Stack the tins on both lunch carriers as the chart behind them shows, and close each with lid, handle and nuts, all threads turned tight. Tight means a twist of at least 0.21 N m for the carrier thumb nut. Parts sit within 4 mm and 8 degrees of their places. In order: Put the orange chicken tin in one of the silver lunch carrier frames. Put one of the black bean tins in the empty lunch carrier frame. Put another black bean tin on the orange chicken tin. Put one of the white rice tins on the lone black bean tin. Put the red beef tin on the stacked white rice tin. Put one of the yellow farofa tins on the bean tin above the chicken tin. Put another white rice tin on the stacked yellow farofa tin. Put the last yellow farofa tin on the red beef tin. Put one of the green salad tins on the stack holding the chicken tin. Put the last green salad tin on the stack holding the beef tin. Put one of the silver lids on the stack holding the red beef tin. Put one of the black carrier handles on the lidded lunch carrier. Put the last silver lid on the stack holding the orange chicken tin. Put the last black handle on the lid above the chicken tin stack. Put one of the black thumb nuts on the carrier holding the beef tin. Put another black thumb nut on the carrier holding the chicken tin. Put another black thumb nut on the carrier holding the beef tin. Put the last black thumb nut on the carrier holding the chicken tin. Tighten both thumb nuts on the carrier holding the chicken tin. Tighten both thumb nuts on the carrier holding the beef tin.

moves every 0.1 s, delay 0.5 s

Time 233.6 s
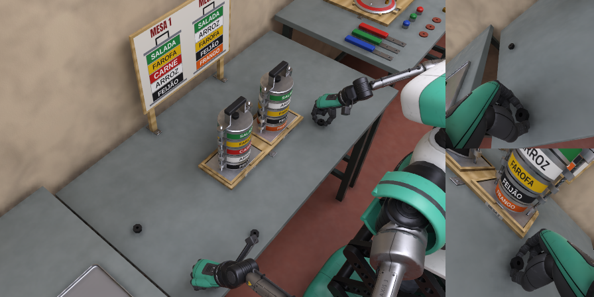C550 R600796531500600500412500548010t515529624i516564625m506543567r490540560l479539554e703722528 L499795374500600500590500456011t515472624i515436625m507456567r490461559l479461554e576714308

R488441505500498500500e494485503 Lt501492498i501508497l500499500
R483444506500497499500t503516495m500501500r499501499l500501499 Lt501493499i501508498
R478443508500496500500 Lt500494499i501507498m500500501
R475447510500496500500 Lt501489497i502510497r500500501
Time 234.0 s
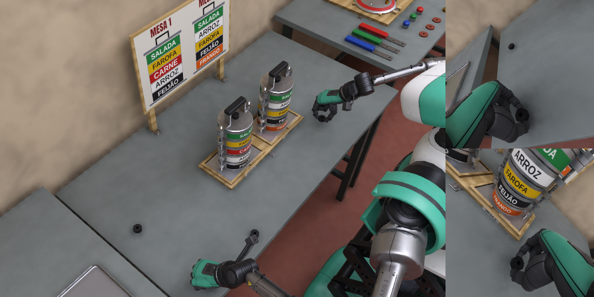C550 R600789531500600500412500548010t515529624i516564625m506543564r490541557l478540552e705720528 L499795374500600500590500456011t515472624i515436626m507456564r490459557l478460552e576714308

R471448512500495500500 Lt501488497i502511497r500499500
R468450513500495500500
R466452514500495500500e461486506 Lt501487496i502513496m500500499
R464455515500495500500e460482503
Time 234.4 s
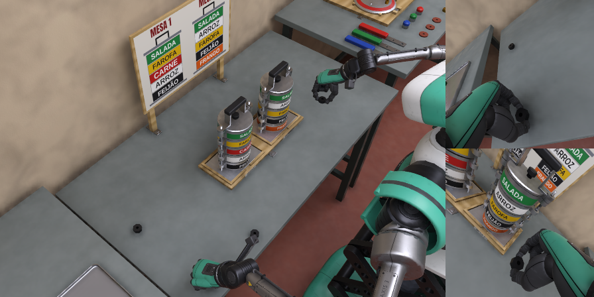C550 R596766533500600500411500546010t515529624i516564625m506545563r490542556l478541551e703714529 L499795374500600500590500456012t515472624i515435625m507455563r490458556l478458551e577715308

R462459516501494500500e456485501
R463468514501495501500e459488498 Lt501486496i502514496
R468483512500496500500e464493497 Lt501484495i502516495
R478492509500498501500 Lt501483495
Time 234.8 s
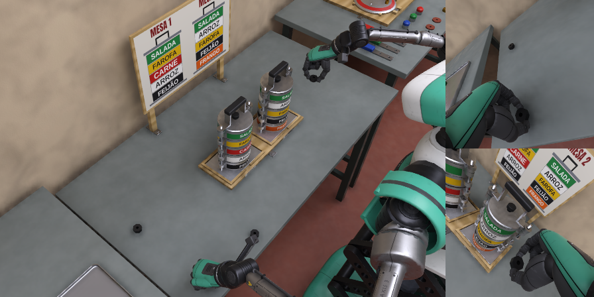C550 R584745537500600500408500540011t516529624i516564625m506545563r489542556l478542550e691711532 L499795374500600500590500456011t515471624i515436625m507455563r490457556l478458551e577715308

R489504506
R496505503 Lt502484496
R499505501
hold
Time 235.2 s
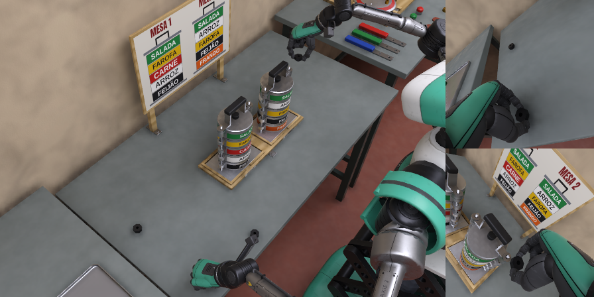C550 R570729543501600500406501533011t516529624i516564625m506545563r489542556l478542550e674705532 L499796374500600500590500456011t515471624i516436625m507455563r490457556l478458551e577715308

Lt501486496i502515496
Lt501487496i502514496
Lt501488497i502513497
Lt501490498i502511497
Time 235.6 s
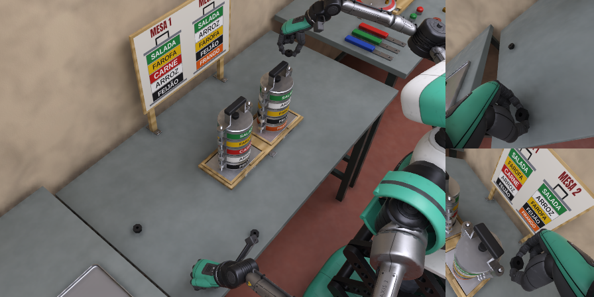C550 R563728546500600500405500531011t516529624i516564625m506545563r489542556l478542550e668704531 L499795374500600500590500456011t515471624i515436625m507455562r490457556l478458551e577715308

R501501499 Lt501492498i502510497
R502502497 Lt501493498i501508498
R502504496 Lt501494498i501506498m500500501
R502504496 Lt501493498m500500502r500501501
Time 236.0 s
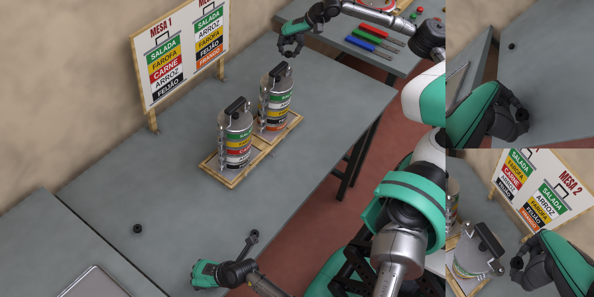C550 R563729546500600500405500531011t516529624i516564625m506545563r489542556l478542550e668704532 L499795374500600500590500456011t515471624i515436625m507455562r490457556l478458551e577715308

R503504497 Lt501489497i501509497m500500501
R503504496 Lt501485496i502514496
R502504496 Lt501482495i502517495r500499499
R502504496 Lm500500499
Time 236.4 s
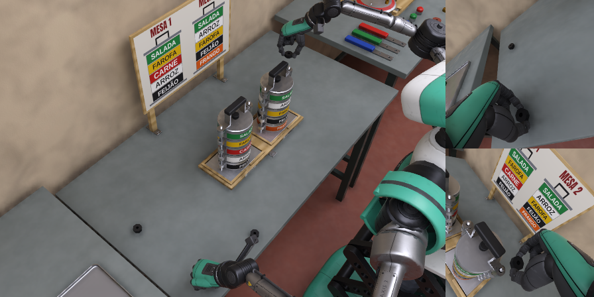C550 R564730545500600500405500531011t516529624i516564625m506545563r489542556l478542550e668705532 L499795374500600500590500456012t515472624i516436625m507455562r490457556l478458551e577715308

R501505498 Li503518494
R501506499 Lt502484495i503517494
R500506500 Lt502485496i503516495
R500505500
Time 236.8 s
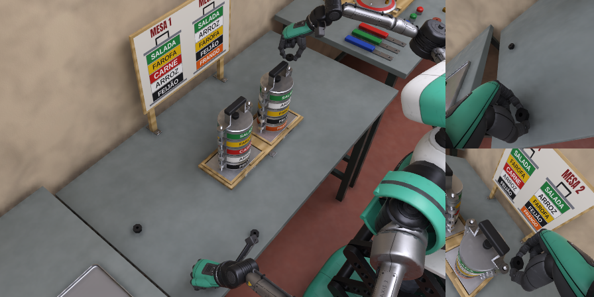C550 R565731544500600500405500531011t516529624i516564625m506545563r489542556l478542550e670705532 L499795374500600500590500456011t515472624i515436625m507455564r490458557l478458551e577715308

R500505500
R501506500
R501506500
R500506500
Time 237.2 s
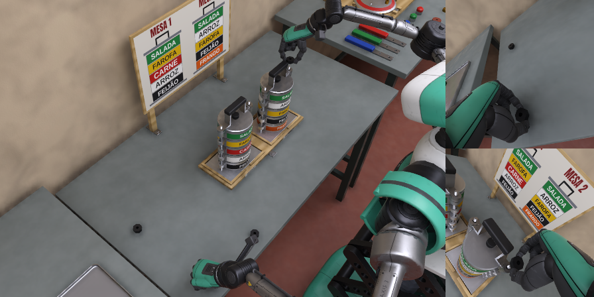C550 R565733543500600500405500531011t516529624i516564625m506545563r489542556l478542550e671706532 L499795374500600500590500456011t515471624i515436625m507455563r490457556l478458551e577715308

R500505500 Lt501486496i501515495
R500505500
R500503500 Li502514496
hold
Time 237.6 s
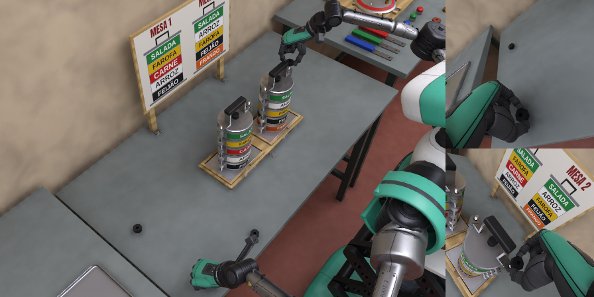C550 R565735543500600500405500531011t516529624i516564625m506545563r489542556l478542550e671707532 L499795374500600500590500456011t515471624i516436625m507455563r490457556l478458551e577715308

hold
R500501499
R500502500500501500500 Lt501487497i502513496
R501502500500507500500
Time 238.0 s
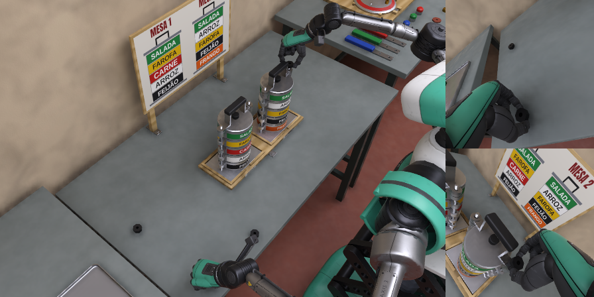C550 R565738543500600500405500531011t516529624i516565625m506545563r489542556l478542550e672708532 L499795374500600500590500456011t515472624i515436625m507455563r490457556l478458551e577715308

R501500500500514500500 Lt501488497
R500500500500518500500
R500500500500519500500 Li502512497
R500500500500519500500e494494499 Lt501489497
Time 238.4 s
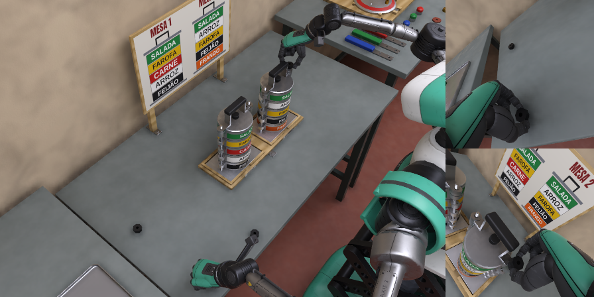C550 R565739543500600500405500531011t516529624i516565625m506545563r489542556l478542550e671708532 L499795374500600500590500456011t515471624i515436625m507455563r490457556l478458551e577715308

R500500500500519500500
R500500500500519499500 Li501511497
R500501500500519499500 Lt501490498i501510497
R501500500500519500500 Lt501491498
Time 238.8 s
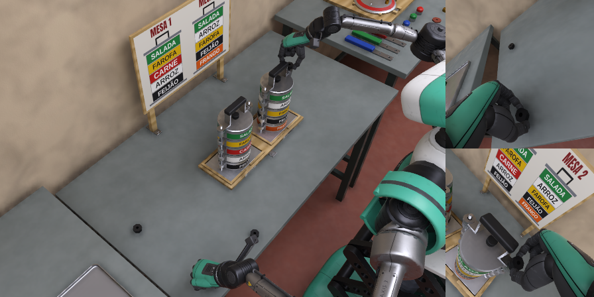C550 R565739543500600500411500545010t516529624i516565625m506545563r489542556l478542550e671708532 L499795374500600500590500456011t515472624i515436625m507455563r490457556l478458551e577715308

R501500500500519500500 Lt501492498i501509497
R501501500500519499500 Li501508498
R500500500500517499500 Lt501490498i501509498
R500500500500511500500 Lt501487497i502511497
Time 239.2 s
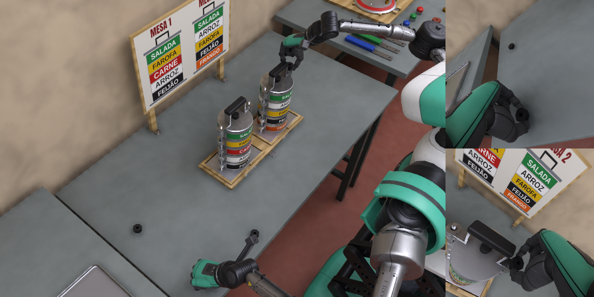C550 R565739543500600500426500567010t516529624i516565625m506545563r489542556l478542550e668706532 L499795374500600500590500456011t515472624i515436625m507455563r490457556l478458551e577715308

R500500500500505500500 Li502512497
Lt501489498i502511497
Lt501491498
Lt500492498i501509497
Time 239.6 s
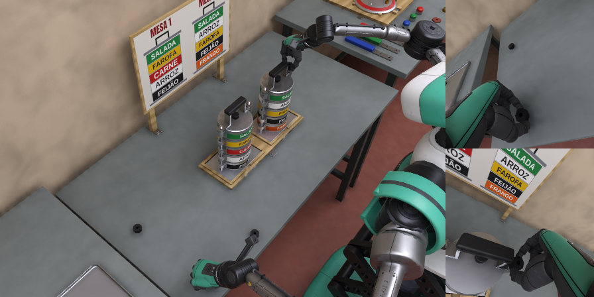C550 R565739543500600500446500584010t516529624i516565625m506545563r489542556l478542550e664705531 L499795374500600500590500456012t515472624i515436625m507455563r490457556l478458551e577715308

Rt501508498i501491498 Lt500494498i500507498m500500501
Rt500499500i500499500 Lt500495499i500505499m500500502r500501501l501501501
Ri500501500 Lt501491498i501507498
R501501500t500499500i500502500 Lt501488497i502511497
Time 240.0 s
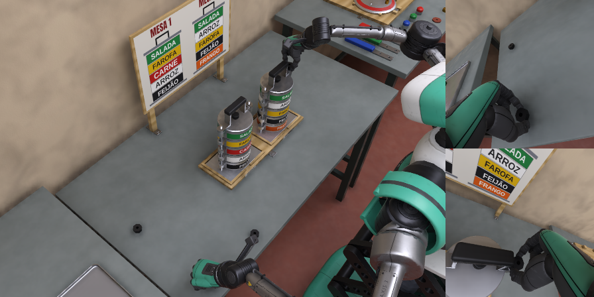C550 R565739543500600500455500589010t516529624i516565625m506545563r489542556l478542550e661705530 L499795374500600500590500456011t515472624i515436626m507455563r490457556l478458551e577715308

Rt500499500i500502500 Lm500500499r500499499l500499500
Rt500497500i500502500 Ll500499499
Rt500492500i500507500m500499504r500500503l501498503 Lt501488497i501512497
Rm500499506r500499503l500499503
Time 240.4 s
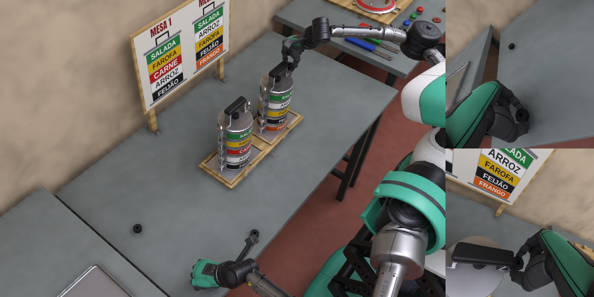C550 R565739543500600500455500589012t516528624i516565625m506545563r489542556l478542550e661705530 L499795374500600500590500456012t515472624i515436625m507456563r490457557l478458551e577715308

R500499500t500494500m500500506r500498507l501498505
Rm500500506r500500504l500499503 Lt501490498i502511497
Ri499501500m500499505r500500504l501498503 Lt501491498i502510497
Rm500499504l501499503 Lt500492499i501508498m500499500
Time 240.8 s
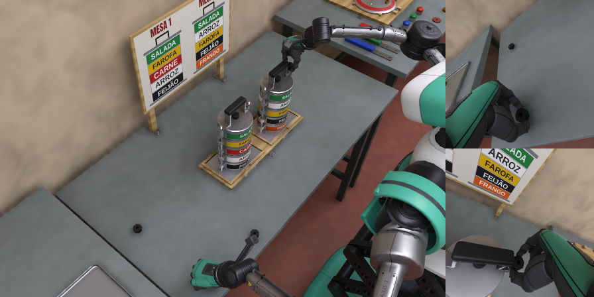C550 R565739543500600500455500589015t515526624i516568625m506545563r489542556l478542550e661705530 L499795374500600500590500456011t515472624i515436625m507456563r490457557l478458552e577715308

Rr500500502 Lt501493498i501507498
Rr500500502 Lt501493498m500500501r500500501l500500501
R500494500l500500501e499493499 Lt501495499i501505499m500501502r500501501l500501501
R500485500 Lt501492498i501507498m500501503r500501502l501501502
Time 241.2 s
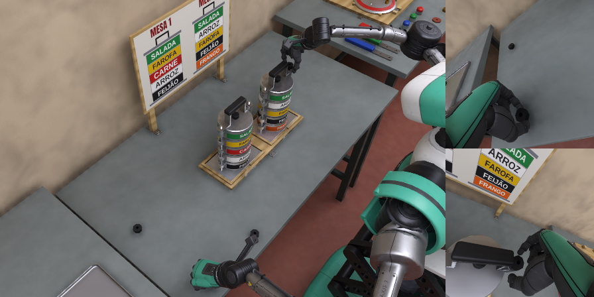C550 R565739543500600500455500589025t515519624i516574625m506544570r490541562l478540555e661705530 L499795374500600500590500456011t515472624i515436626m507456563r490457556l478458551e577715308

R499470495500498500500r500499501 Lt500488497i501511497m500500501r500500501l501500501
R497457486500496500500 Lm500499499r500499499l500500499
R493458470500492500500l501501501 L500494500t501488497i502512497l500499499
R489473453500487500500 L500484500m500500498
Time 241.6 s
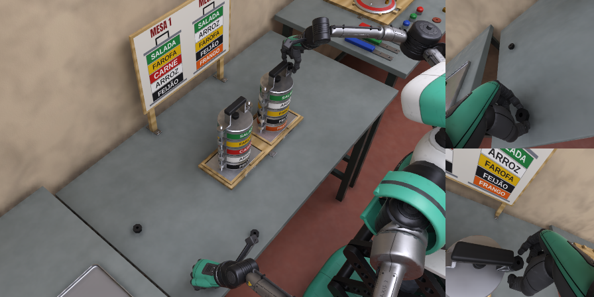C550 R565739543500600500455500589026t515518624i515575625m506543574r490541564l479539558e661705530 L499795374500600500590500456012t515472624i515436625m507455563r490457557l478458551e577715308

R486493441500482500500e487495495 L501473508
R485504437500481500500e486499495 L502465523t501490498i501510497r499500499l500500499
R485513437500481500500e483502494 L502461539t501491498i501509497
R485519438499481500500e482506494 L502461551t501492498i501508498
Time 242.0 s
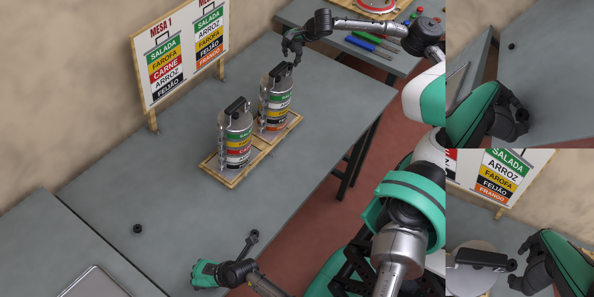C550 R565729541500600500453500588026t515518624i515575625m506543574r490540566l478538559e660700529 L499795374500600500590500456011t515472624i515436625m507456565r490457558l479459552e577715308

R485524441499481500500e481507493 L502464556t501492498i501507498
R485527442499481500500 L502465558500501500500t501490498i501508498
R486530443500481500500 L502465558
R487532444500481500500 L503465557i501509498
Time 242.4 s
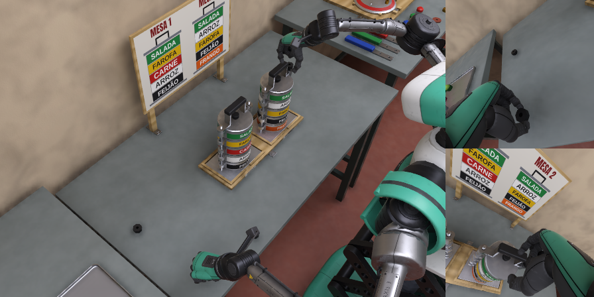C550 R559723520500600501435499576026t515518624i515575625m506543574r490540566l479539560e655697527 L499786377500600500590500456011t515472624i516436626m507456563r490457557l478458551e578715308

R487534446500482500500 L503465557t501491498
R487534446499482501500e477514486 L503465557500501500500
R487534445499482501500e476513484 L503465558t501494499i501507498m500500501l501500501
R487534445499481500500e475514481 L502465557t501495499i501506498m500500502r500500501l501501502e471481548
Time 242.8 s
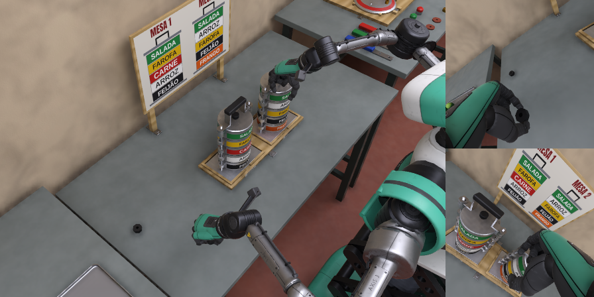C550 R553732495500600500417500556026t515518624i515575625m506543574r490540566l479539560e647700524 L500772399500600500590500455012t515472624i515436625m507456563r489457556l478458551e565714315

R487535445499481500500 L503465557t501496499i501504499m499500503r500501503e475480551
R486533446500482501500 L502464557m499500504l501501503e480478552
R487535445500482501500 L503466557t501492498i501508498e484481555
R486534445500482501500 L503465557501501501500t500489497i501510497m500500499r500500499l500500499e490480554
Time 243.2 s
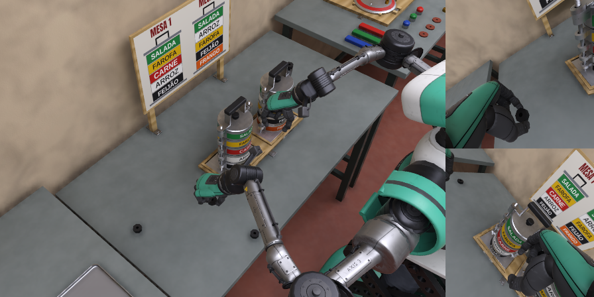C550 R548745473500600501406500534026t515518624i515575625m506543574r490540566l479539560e637706519 L501758422500600500589500455011t515472625i515436626m507456563r489457556l478458551e550709330

R486535445499482500500 L503467554i501511497r500499498
R486533446499481501500e480528465 L502470547t501488497i502512497m500500497
R487533449499482501500e483532464 L502480535t501487497i502513497m500499498r500499498l500499499
R488530454500485501500e487527465 L501491522i502513496l500499499
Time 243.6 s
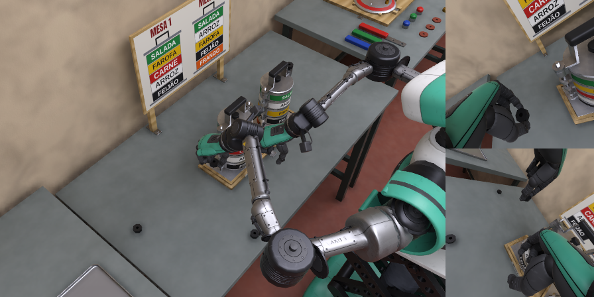C550 R542759451501600500400500508026t515518624i515575625m506543574r490540566l479539560e627712511 L502744445500600500589499454012t515472625i516435626m506456566r490458559l479459553e540702350

R490525466500489501500e492524471 L501499511t501489497i501512496
R495520481500494501500e498522482 L501504503t501492498i501509497m500500499
R498514494 L500504500t501493498i501507498
L500501500t501492498i501508498m500501500
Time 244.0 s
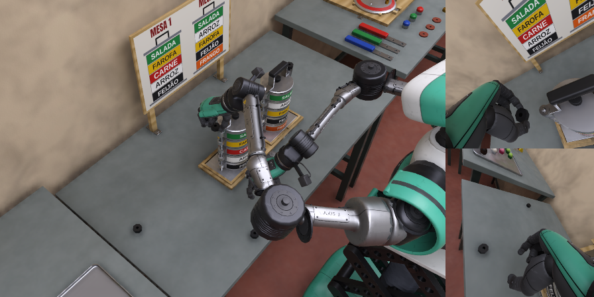C550 R537773429501600500402501482026t515518624i515575625m506543574r490540566l479539560e617720498 L503731466500600500589500454011t515472624i515436625m506456565r490457558l478459552e537694371

R500502501500500500500 Lt501489497i501510497m500500501
R500500501 Lt501486496i502513496
Lm500499500
R500500500500499500500 Lt501485496i502514496
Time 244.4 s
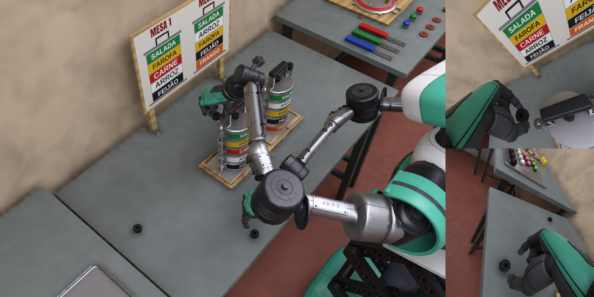C550 R533784414500600500406500466026t515518624i515575625m506543574r490540566l479539560e614731486 L503729472500600500589500454012t515472624i515436625m506455563r490457556l478458551e537693377

R500501500500497500500 L502501500
R500503500500494500500 L504503500i502515496
R500505500500491500500 L505504500t501486497i502514496
R500505500499490500500 L504504499
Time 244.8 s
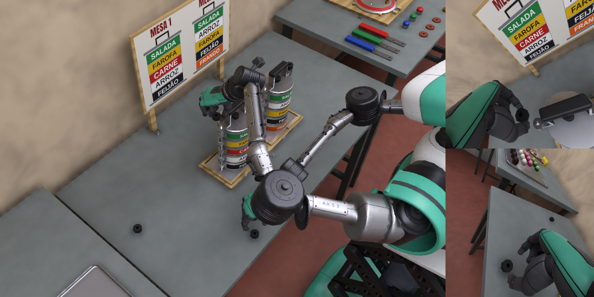C550 R533786414500600500406500466026t515518624i515575625m506543574r490540566l479539560e614732485 L503729472500600501589500454011t515472624i515436625m506455563r490457556l478458551e537693377

R500505500499491500500 L504504499t501490498i502511497
R499504499500492501500 L505504500t501492498i502509498r500500499
R499504499500491501500 L505504500t501494498i501507498
R500504499500490500500 L505504500t500496499i500505499m500501502r500501501l501500501
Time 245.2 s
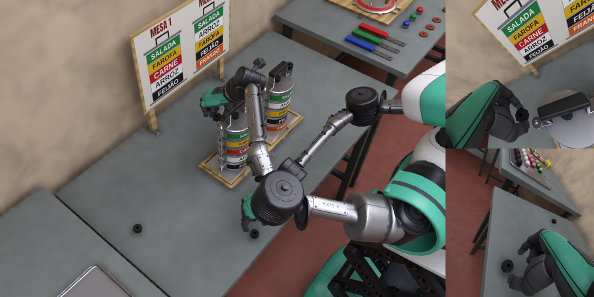C550 R533786414500600501408500461026t515518624i515575625m506543574r490540566l479539560e614732485 L504730472500600501588501453011t515471624i515436625m506455563r490457556l478458551e537693377

R500505500500490500500 L503505500t500496499i500504499m500501503r500501503l501501502
R500506499500491500500 L501505500t501492498i501507498m500501503r500501503l501501503
R500506499500494500500 L500505500t501491498i501508498m500500501r500500501l501500501
R500506499 L500504500r500500499l500500499
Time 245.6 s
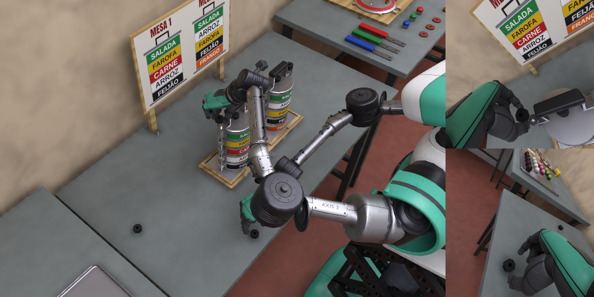C550 R533789414500600500414500449026t515518624i515575625m506543574r490540566l479539560e615734486 L506732472500600501589501454012t515472625i516436626m506455563r490457556l478458551e537694376

R500506500 L500504500t501489497i502511497m500499498r500499498l500499498
R500506501 L500504500i502512497r500499498
R500505500 L500505500
R500505500 L501505500m500500499l500500499
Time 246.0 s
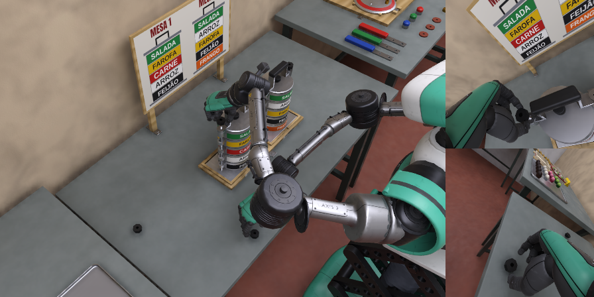C550 R532791414500600500421500438026t515518624i515575625m506543574r490540566l479539560e615735485 L506734472500600501589501454012t515472624i515435625m506456566r490458559l478459554e537695376

R501506500 L501504499
R501506500 L500503499t500490498i501510497m500500499r500500499
L500502500t500491498
Li501509497
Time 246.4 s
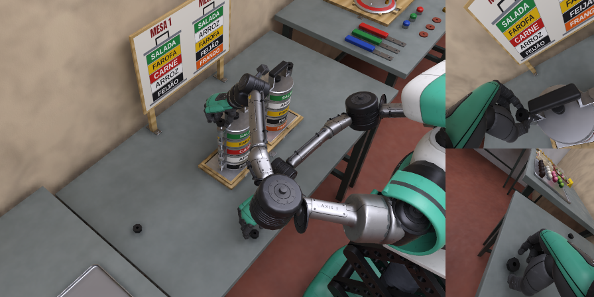C550 R532793414500600500422500438026t515518624i515575625m506543574r490540566l479539560e615736484 L506736472500600501589501453011t515472624i516436626m506455564r490457557l478458552e537696376

Lt501491498
Li501508498
Ri500499500 Lt501487497i502511497
Rt500505501i500494500 L501501500t501485496i502513496
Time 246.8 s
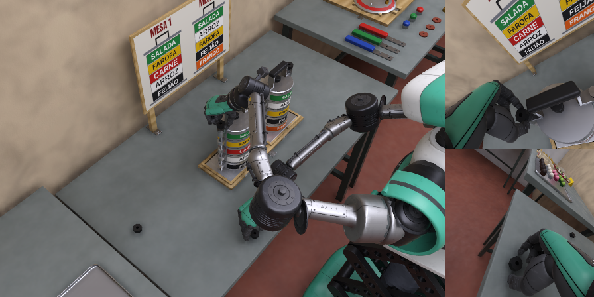C550 R533796414500600500422500438026t515518624i515575625m506543574r490540566l479539560e615737484 L506738472500600501589501453012t515472624i515436625m506455563r490457556l478459551e536696375

Rt500511501i500489500 L500502500t501486496
Rt500505500i500498500 L500502500500505500500t501488497
Rt500506499i501493499r500500499l500500499 L500500500500512500500
Rt500503500i500496500r501500500l500499500 L500500499500517500500
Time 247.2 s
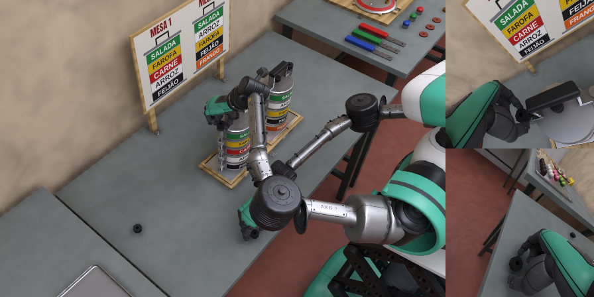C550 R533796414500600500422500438026t515518624i515575625m506543574r490540566l479539560e615737484 L506738472500600501589501454012t515472624i515436625m506455563r490457556l478459551e536696375

Rt500503499i500496499r501500500 L500500500500518500500e500502489
Rt500509498i501492498m500500498r500501498l500500498 L500500500500519500500
Rt501515495i502485495m500500497r499500497l501500497 L500500500500519500500
Rt501516495i502485495m500500497 L500500500500519500500
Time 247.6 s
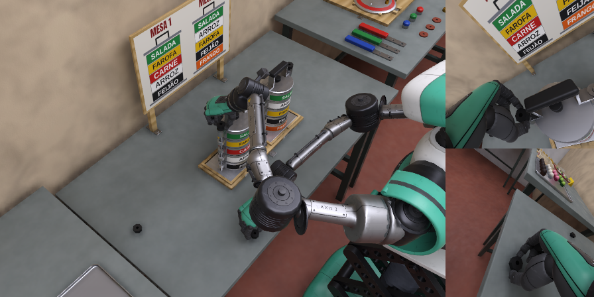C550 R533796414500600500422500438015t515526624i515568626m506543574r490540566l479539560e615737484 L506739472500600501586501450011t515472624i515436625m506455563r490457556l478459551e536697375

Rt501516496i502484495m500500497r500500497l501501497 L500500500501519500500
Rt501516496m500500497r500500497 L500500500501519500500
Rm500500497l500500498 L501500500500518500500
Rm500500497r500500497l500500498 L500500500500518500500
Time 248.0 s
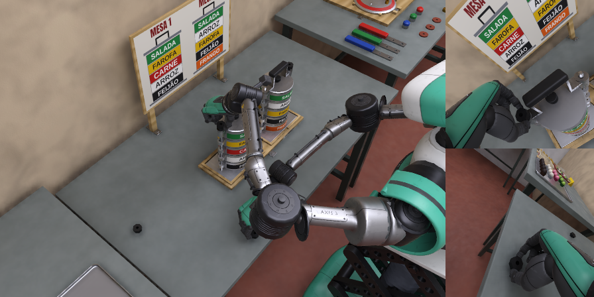C550 R533796414500600500422500438011t515528624i515565625m506543573r490541565l479539558e615737484 L506739472500600500571500430011t516472624i515436625m506455563r490457556l478459551e536698371

L500500500500519500500t499487497e500502499
Rm500500497r500501497l500501498 L500499500500515500500
hold
hold
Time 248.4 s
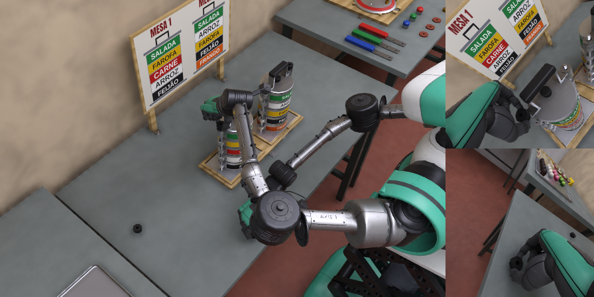C550 R533796414500600500422500438010t515529624i515564625m507544569r490540561l479540555e615737484 L506739472500600501550501414011t516472624i515436625m506455563r490457556l478459551e536701369

R500498500m500501498r500501499l500501499 Lt499489497i502511497
R500491500 Lt500495499i501505499
R500481502e498489506 Lt501500500i499500500
R499467511500503500500r499501499l500501499e500483514 Lt500501500i500499500
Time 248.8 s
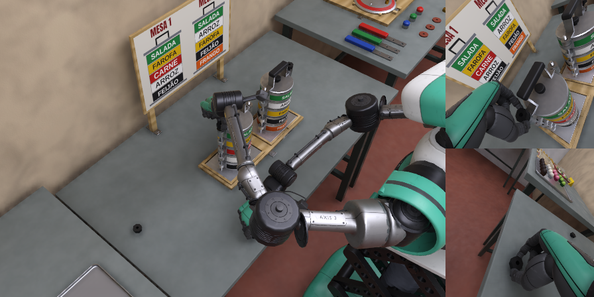C550 R533796414500600500422500438010t515529624i515564625m507544565r490541558l479540553e615737484 L506739472500600500530500405011t516472625i515436625m506455563r490457556l478459551e536702369

R499458522500507500500e502479521 L500498500t500501500i500499500
R498454534500512500500e506478527 L501490500t499502500i500498500
R498455541500514500500e509479528 L499482499500499500500t500503500i500497500
R498456544500515499500e510479527 L489484491500495500500t500508500i500491500m500501505r500502503l500501501
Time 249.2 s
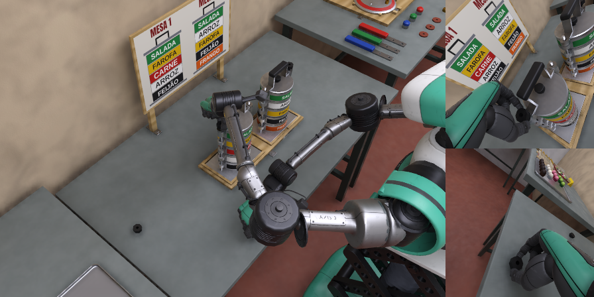C550 R532794414500600500422500438010t515529624i515564625m507545563r490542557l478541552e615737484 L506739472500600500530500405012t516473625i515436625m506455563r490457556l478459551e536702369

R498456544500515499500e511478524 L478495481500489500500t500507500m500502507r500502506l501502505
R498457544500515499500e511479522 L466513470500484500500m500502508r500502506l501501504
R497456544500515500500e511478520 L460525465500481500500m500500506r500500502
R498457545500515500500 L457535462500479500500t499500500m500499504r500500502l500500502
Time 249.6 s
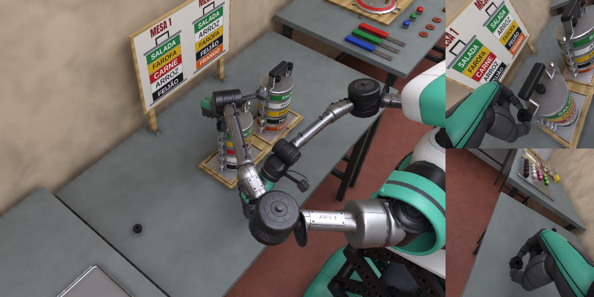C550 R532777424499600500415500447010t515529624i515564625m507545563r489542556l478542551e616729492 L506736472500600500530500405016t516475625i515433625m506455563r490457556l478459551e536701369

R497456545501515500500 L457536463500479500500r500500502
R498457545501515499500 L457535464500479500500r500501503
R498457545500515499500 L458535464499479500500m500500501r500500502l500500502
R498459546500516500500 L458535463500479500500r500500502e501508493
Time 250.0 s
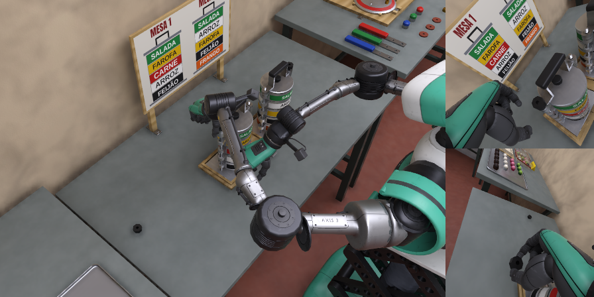C550 R531760441500600500406500466010t515529624i515564625m507545563r489542556l478542551e620721502 L497737464500600500545501411026t516482625i515425625m506457571r490460562l479460555e536700365

R497461549500516500500 L457535463500479501500e500507497
R497465551500516500500 L457534463500479501500l501500501e499509501
R497470554500516499500 L458534464499479501500e498510506
R497477556501516499500 L458535464500479500500e497511511
